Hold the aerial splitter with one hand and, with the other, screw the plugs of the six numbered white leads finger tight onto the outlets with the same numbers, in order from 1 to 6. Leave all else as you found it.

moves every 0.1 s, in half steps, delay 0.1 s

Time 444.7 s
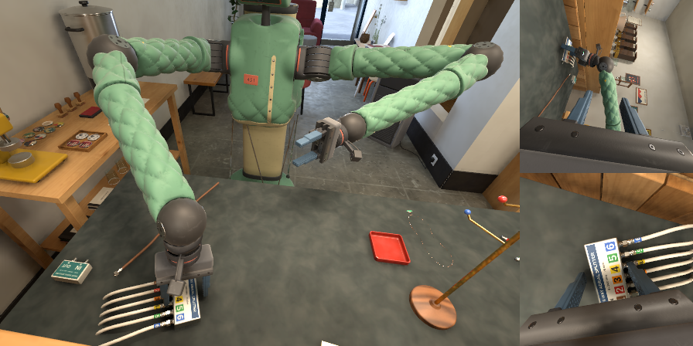C541 R464647309493597477406486469074e404551424 L526591374422500437500400500050e677556463

R499496503500500500460
R499496503500500500460
R501498504500500500460
R501498504500500500490
R499498504500500500490
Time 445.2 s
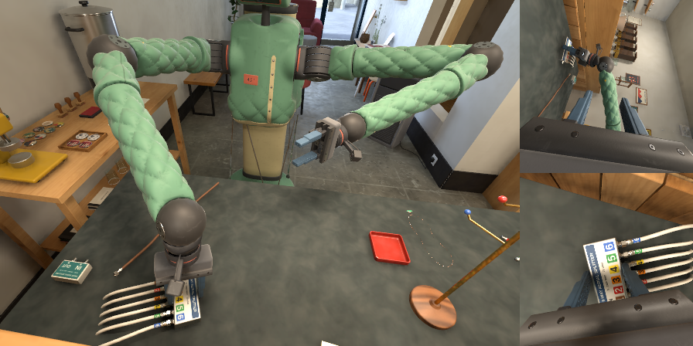C541 R463647309492597477406485469055e404551424 L526591374422500437500400500050e677556463

R499498503500500500490
hold
hold
R501498504
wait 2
R506494505
R513492507
R519488509
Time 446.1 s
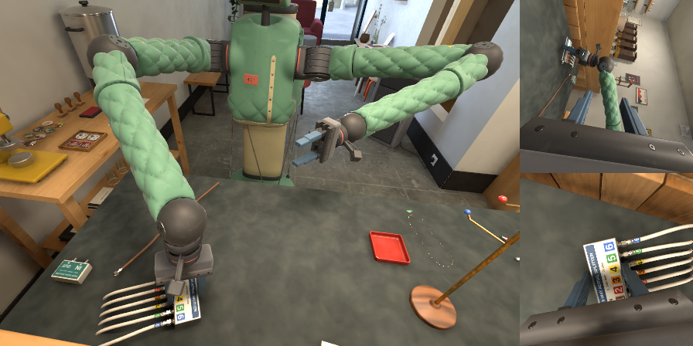C541 R464647309492597477406485469055e404551424 L526591374422500437500400500050e677556463

R526484511
R531480513
R538478515e529502491
R550476518
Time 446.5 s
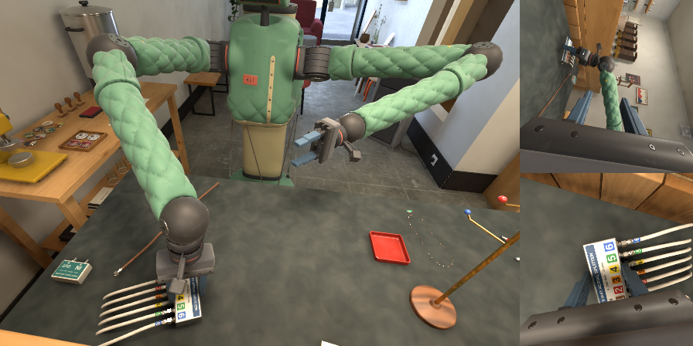C541 R464646310491597478406484470055e405550425 L525591373422500437500400500050e677556463

R556474518
R563474520
R547478517499498498460
R506492505499500498460 L496498501
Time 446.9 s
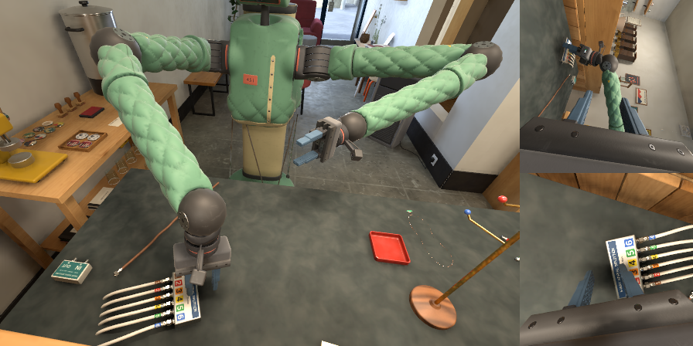C541 R474642312492597477406485468045e409547424 L528591374422500437500400500050e678556465

R485502500501500497460 L484500497
R480502498501500497460 L480498498
R492498501500500500479
hold
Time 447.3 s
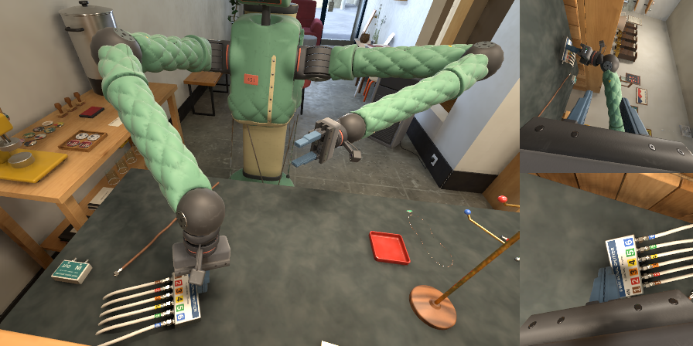C541 R472643312493597478406486468000e408547424 L525591373422500438499400500050e677555463

hold
hold
hold
hold
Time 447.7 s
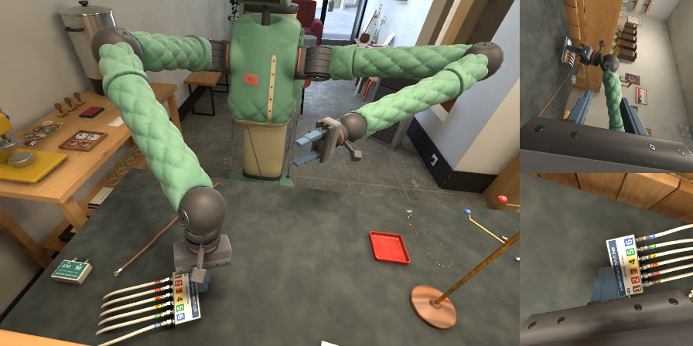C541 R473642312492597477406485469000e408547424 L526591374422500437500400500050e677556463

R497468503500500500540 L497496503
R500436506500500500540
R497406518500500500540
R491402532500500500537 L499496504
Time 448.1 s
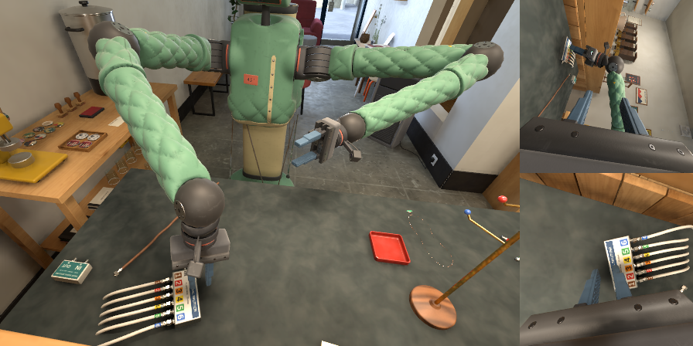C541 R472635313492597477406485469034e407544425 L526591374422500437500400500050e677555463

R487396544
R484400549e477450528
R486412548e481454527
R487428540e488468521
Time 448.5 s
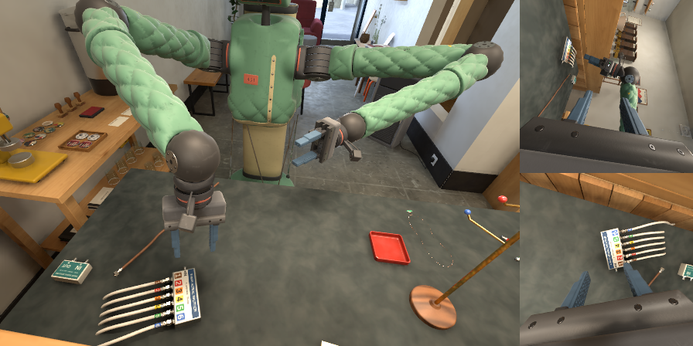C541 R470615321492597477406485469060e401531432 L526591374422500437500400500050e677555463

R493458525
R495484510
hold
hold
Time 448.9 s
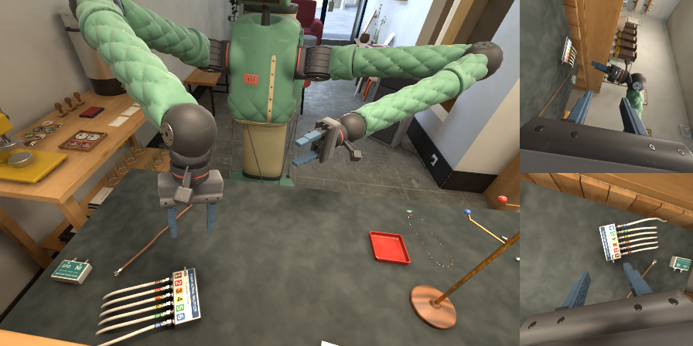C541 R469608325492597477406485469060e398525437 L526591374422500437500400500050e677556463

hold
hold
hold
hold
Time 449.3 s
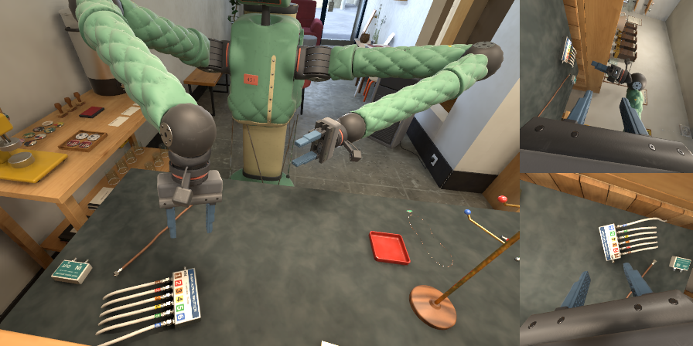C541 R469608325492597478406485469060e398525437 L526591374422500437500400500050e677555463

hold
hold
hold
R501498502
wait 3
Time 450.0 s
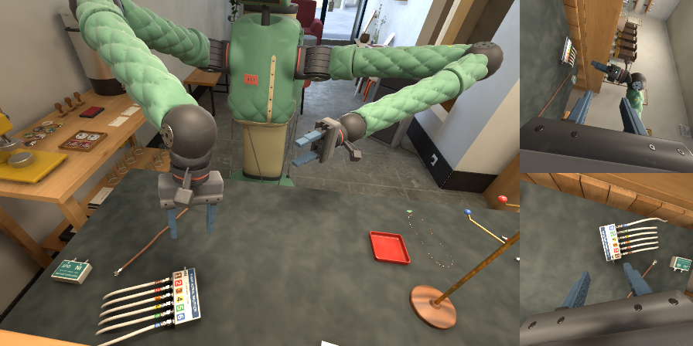C541 R470608325492597478406485469060e398525437 L526591374422500437500400500050e677556463

hold
hold
hold
hold
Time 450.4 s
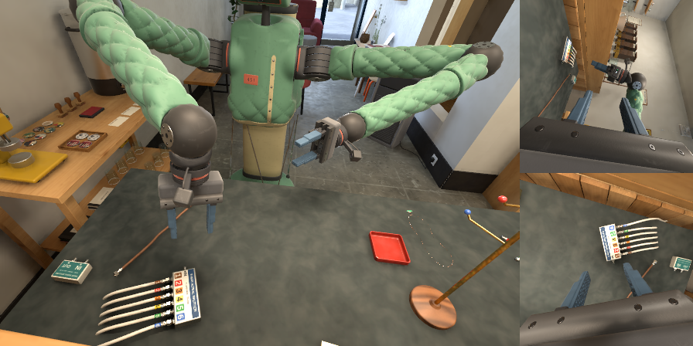C541 R469608325492597478406485469060e398525437 L526591374422500437500400500050e677556463

hold
hold
hold
hold
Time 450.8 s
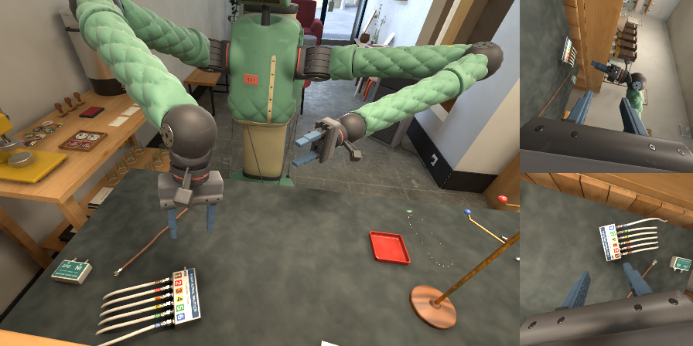C541 R469608325492597478406485469060e398525437 L526591374422500437500400500050e677556463

done
